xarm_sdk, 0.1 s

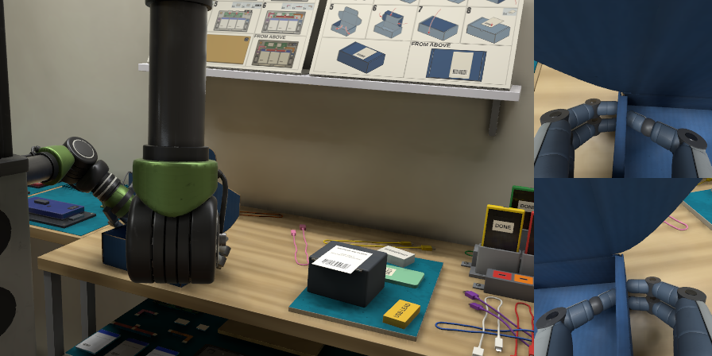R 448 23 847, 75 6 -65, 8 -100 -1, 7, tips 0 -12 128, 12 12 129, -12 12 129. L 441 222 854, 58 8 -81, 6 -100 -6, 4, tips 0 10 128, 12 -12 130, -12 -11 130. Base. Camera -442 -692 1308, 81 53 -24, 56 -83 5
right.set_servo_cartesian([448.3, 23.3, 847.1, -179.3, -49.2, 3.8])
right.set_gripper_position(44)
right.move_thumb(0.0, -11.8, 128.0)
right.move_index(11.5, 11.8, 128.9)
right.move_middle(-11.5, 12.0, 128.9)
left.set_servo_cartesian([441.2, 221.7, 854.2, -176.1, -35.8, 1.1])
left.set_gripper_position(27)
left.move_thumb(0.0, 9.7, 128.0)
left.move_index(11.5, -12.0, 129.5)
left.move_middle(-11.5, -10.8, 130.0)
base.move(0.0, 0.0, 0.0)

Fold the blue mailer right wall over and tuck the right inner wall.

right.set_servo_cartesian([448.5, 23.2, 839.5, -179.8, -49.2, 3.3])
right.set_gripper_position(67)
right.move_thumb(0.0, -13.9, 129.0)
right.move_index(11.5, 12.8, 128.9)
right.move_middle(-11.5, 13.1, 128.8)
left.set_servo_cartesian([441.4, 221.5, 853.9, -176.1, -35.8, 1.0])
left.set_gripper_position(0)
left.move_thumb(0.0, -0.3, 121.4)
left.move_index(11.5, -2.0, 124.5)
left.move_middle(-11.5, -0.8, 125.0)
